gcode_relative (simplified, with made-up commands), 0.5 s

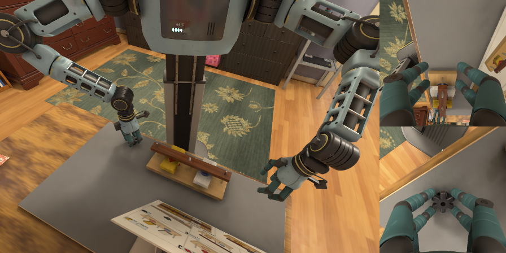R 214 -248 35, 0 0 -100, 84 54 0, 25, tips 19 -20 131, 19 21 131, -19 21 131, -19 -21 131. L 491 220 146, -12 -22 -97, 88 -47 0, 49, tips 19 32 131, 19 -32 131, -19 -32 131, -19 32 131. Base. Camera 720 -85 651, -68 11 -72, 8 99 8

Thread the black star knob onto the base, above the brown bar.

T1 G91 G1 X10.1 Y14.9 Z38.1 A0.2 B0.0 C2.0 S9.2
T2 G91 G1 X0.0 Y0.0 Z0.0 A0.0 B0.0 C0.0 S48.8
